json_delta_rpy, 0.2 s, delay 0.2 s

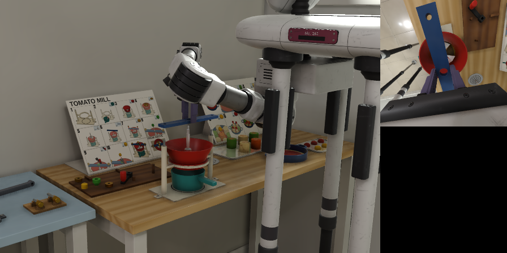R 526 94 253, 1 0 -100, 100 -2 1, 32. Base. Camera -654 1184 622, 71 -66 -24, -68 -74 1

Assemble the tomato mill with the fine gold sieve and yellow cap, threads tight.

{"arm": {"position": {"x": -0.3, "y": 2.8, "z": -18.7}, "rotation": {"roll": -0.3, "pitch": 0.4, "yaw": -0.5}, "grip": 0.00}}
